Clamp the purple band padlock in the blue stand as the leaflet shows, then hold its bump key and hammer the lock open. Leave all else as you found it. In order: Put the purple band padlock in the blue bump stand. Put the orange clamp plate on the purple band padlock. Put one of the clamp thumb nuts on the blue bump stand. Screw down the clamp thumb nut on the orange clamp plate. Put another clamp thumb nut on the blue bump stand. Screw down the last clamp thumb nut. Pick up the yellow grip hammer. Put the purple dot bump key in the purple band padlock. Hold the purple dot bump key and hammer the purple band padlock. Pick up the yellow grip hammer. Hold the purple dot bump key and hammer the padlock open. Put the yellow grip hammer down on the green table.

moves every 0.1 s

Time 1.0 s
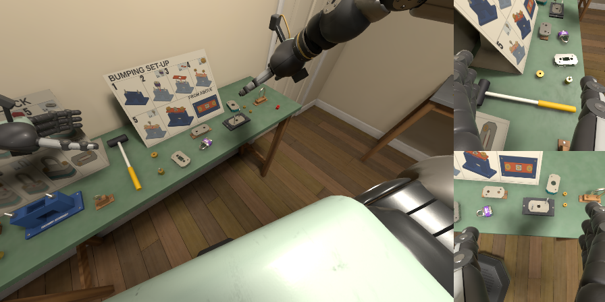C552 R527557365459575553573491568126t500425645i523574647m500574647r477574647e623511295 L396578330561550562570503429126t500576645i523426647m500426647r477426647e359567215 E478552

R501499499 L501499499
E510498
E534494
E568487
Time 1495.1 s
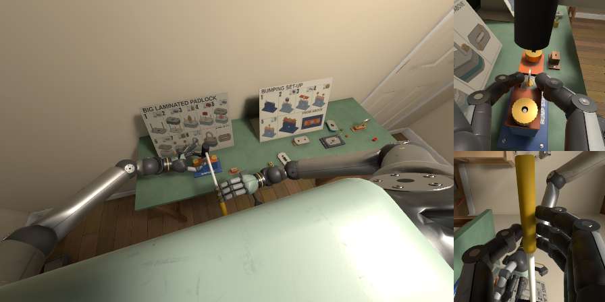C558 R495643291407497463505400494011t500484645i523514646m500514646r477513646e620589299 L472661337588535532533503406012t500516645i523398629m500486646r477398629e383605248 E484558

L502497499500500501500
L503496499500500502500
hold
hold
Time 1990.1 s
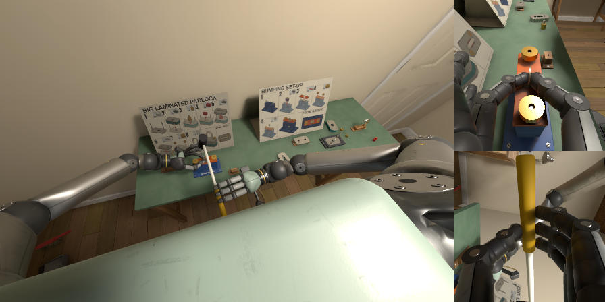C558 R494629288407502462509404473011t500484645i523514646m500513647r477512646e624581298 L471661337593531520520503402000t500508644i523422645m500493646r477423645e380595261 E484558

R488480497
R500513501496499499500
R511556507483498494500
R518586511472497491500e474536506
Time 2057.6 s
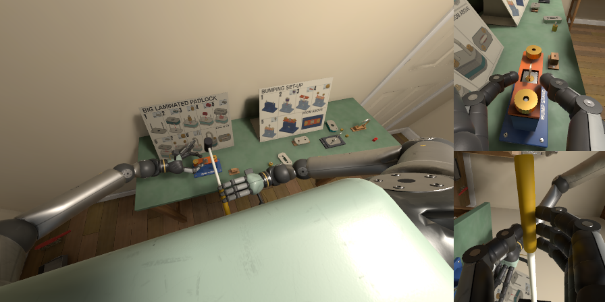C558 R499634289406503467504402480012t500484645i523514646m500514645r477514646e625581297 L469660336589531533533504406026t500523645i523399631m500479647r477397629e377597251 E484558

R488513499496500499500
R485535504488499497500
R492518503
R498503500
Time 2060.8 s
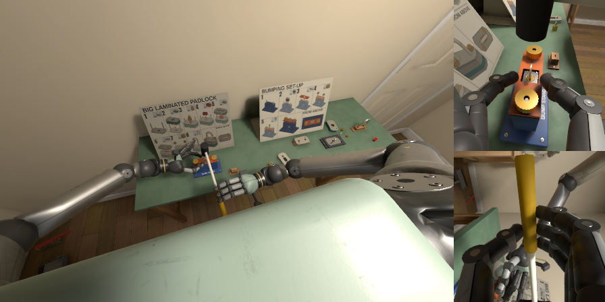C558 R495643290407504464499400492012t500485644i523515646m500515646r477514647e621587299 L469660336589531533533503406026t500523645i523399631m500479647r477397629e377597250 E484558

hold
Lt500498500i500498498m500502500
Lt500495500m500506500
Lt500495500
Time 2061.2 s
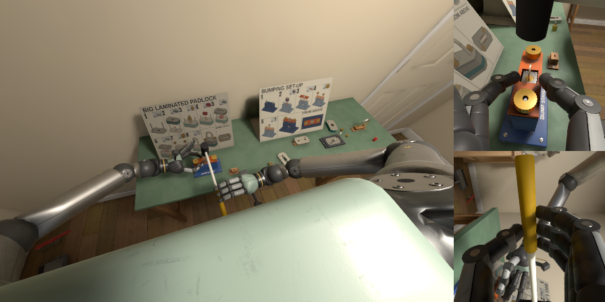C558 R495643290407504464498400492012t500485644i523515646m500515646r477514647e621587299 L469660336589531533533503406020t500520645i523400631m500482647r477397629e377597251 E484558

Lt500497500m500502500
R500499498 Lt500495498i500498499m500508497r500501501
Lt500499500i500498498m500502500r500500499
Lt500498499m500504499r500501500
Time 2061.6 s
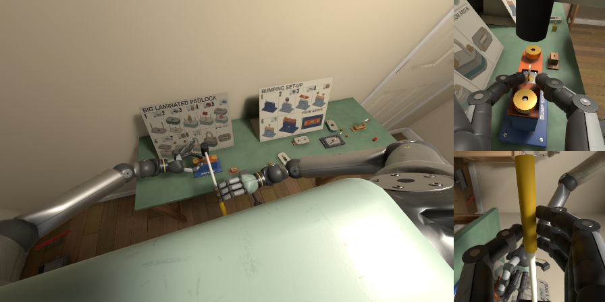C558 R495643290407504464498400492012t500485644i523515646m500515646r477514647e621587299 L469660336589531533533503406012t500517644i523399630m500487646r477399630e377597251 E484558

L505501501t500495498i500503502m500507497r500502502
L509503503t500501500i500499499m500499500r500498498
L508502502t500500501
Lm500495502r500496496
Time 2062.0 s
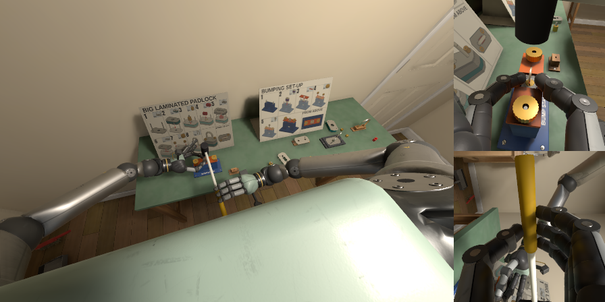C558 R495643290407504464498400492012t500485644i523515646m500515646r477514647e621587299 L472661337589531533533503406010t500516644i523398630m500487646r477401632e378598252 E484558

hold
hold
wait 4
L500499498
hold
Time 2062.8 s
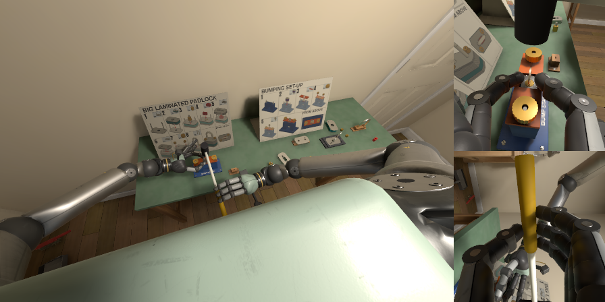C558 R495643290407504464498400492012t500485644i523515646m500515646r477514647e621587299 L472661337589531533533503406012t500516645i523398629m500486646r477401632e378598252 E484558

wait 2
Lt500497500m500503500
Lt500495500m500504500
Lm500504500
Lt500495500m500504500
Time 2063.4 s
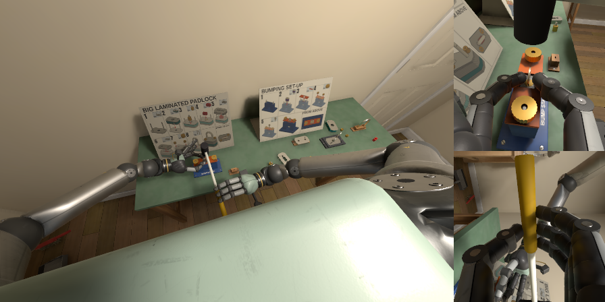C558 R495643290407504464498400492012t500485644i523515646m500515646r477514647e621587299 L472661337589531533533503406005t500512645i523398629m500489646r477401632e378598252 E484558

Lt500495500m500504500
Lt500495500m500504500
Lt500496500m500502500
Lt500493496i500502502m500512494r500498498
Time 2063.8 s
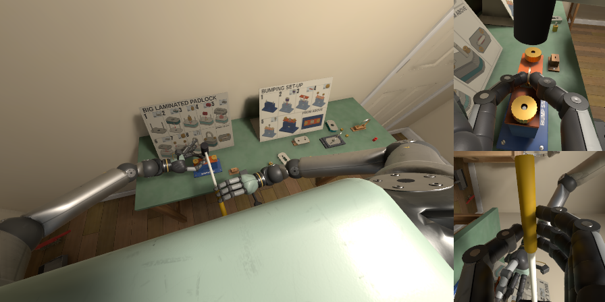C558 R495643290407504464498400492012t500485644i523515646m500515646r477514647e621587299 L472661337589531533533503406000t500508645i523398629m500491647r477401632e378598252 E484558

Lt500485491i500506505m500524486r500501501
Lt500480487m500532478r500504503
Li500506505m500531480r500505504
Lt500481489i500506505r500506504
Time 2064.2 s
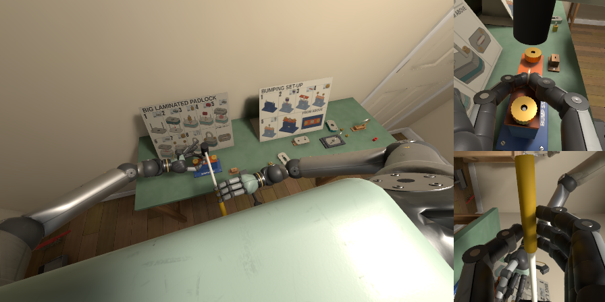C558 R495643290407504464498400492012t500485644i523515646m500515646r477514647e621587299 L472661337589531533533503406000t500506644i523404635m500493645r477405636e378598252 E484558

Li500507505r500506504
Li500507505r500505504
Li500506504r500506504
Li500506504
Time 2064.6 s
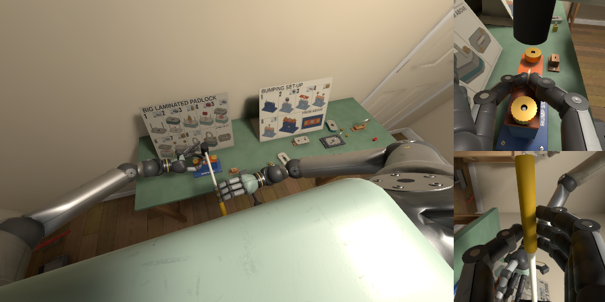C558 R495643290407504464498400492012t500485644i523515646m500515646r477514647e621587299 L472661337589531533533503406000t500506644i523412640m500493645r477413641e378598252 E484558

Li500504502r500502501
hold
Li500501501r500501500
Li500503502r500503501
Li500502501r500504502
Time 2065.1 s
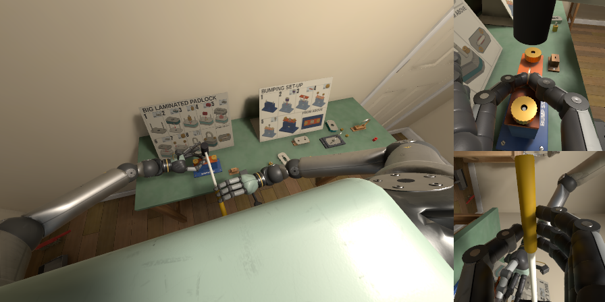C558 R495643290407504464498400492012t500485644i523515646m500515646r477514647e621587299 L472661337589531533533503406000t500506644i523415643m500493645r477416642e378598252 E484558

Li500498499r500504502
Li500499499r500504502
hold
Li500499499r500503501
L499499499i500501500
Li500503501
hold
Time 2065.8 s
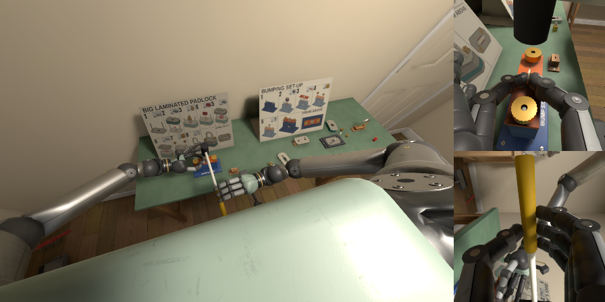C558 R495643290407504464498400492012t500485644i523515646m500515646r477514647e621587299 L472661337589531533533503406000t500506644i523419644m500493645r477422645e378598252 E484558

Li500504502
hold
L499499499500501499500
L499499500500507499500
L499499501500512500500
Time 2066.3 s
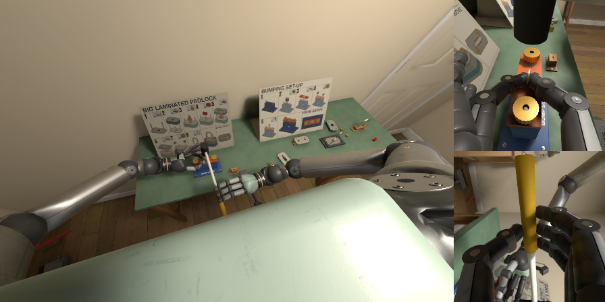C558 R495643290407504464498400492012t500485644i523515646m500515646r477514647e621587299 L472661337592530527527503404000t500506644i523421645m500493645r477422645e379598254 E484558

L499499501500510500500
hold
hold
L499499499
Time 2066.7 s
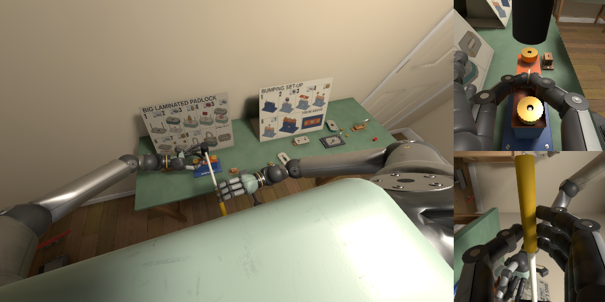C558 R495643290407504464499400492012t500485644i523515646m500515646r477514647e621587299 L472661337593530521521503402000t500506644i523421645m500493645r477422645e381596259 E484558

R500497498502500501500
R504483495506499506500
R505468492510499510500e508485500
R496460492513499510500e507485501
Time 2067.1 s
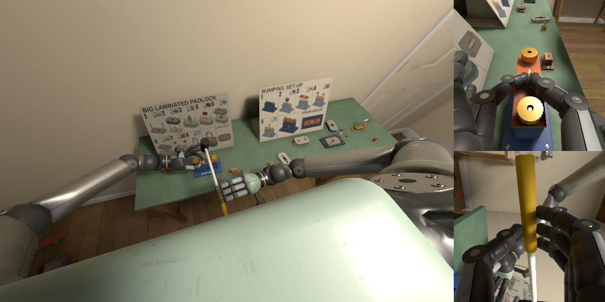C558 R496634288407499464508402482012t500485644i523515646m500515646r477514647e623583298 L472661337593530521521503402000t500507644i523421645m500493645r477422645e381596259 E484558

R487462494513500507500e503491502
R488476496508501503500
R496498499501500500500
R506539505488498496500
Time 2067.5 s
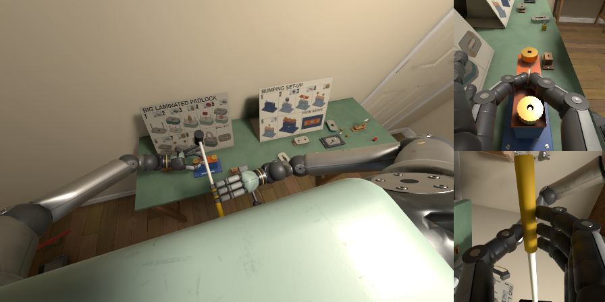C558 R493629288407499463511403476012t500485644i523515646m500515646r477515647e624581299 L472661337593530521521503402000t500506644i523421645m500493645r477422645e381596259 E484558

R513576510476497492500
R515592511470497490500
R513551506
R510475498508501502500t500521490r500487495e516478499
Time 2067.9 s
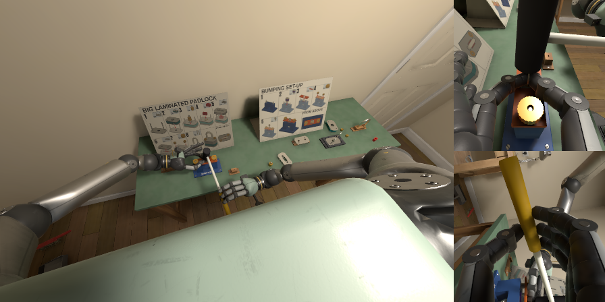C558 R499655292408496461502400505012t500485644i523512645m500515646r477518648e615595299 L472661337593530521521503402000t500507644i523421645m500494645r477422645e381596259 E484558

R510421493526503507500i500493497r500482493e539445495
R502432492522503506500i500488495r500489495
R487496497501500500500
R480534502489498497500
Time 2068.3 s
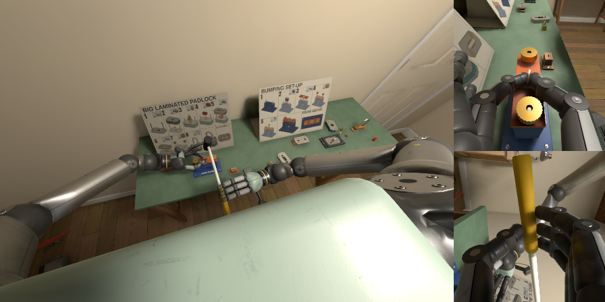C558 R497640291407499462506401488012t500485644i523515646m500515646r477514646e623583299 L472661338593530521521503402000t500507644i523421645m500493645r477422645e380596260 E484558

R486526502491499498500
R496506500
R501500497
hold
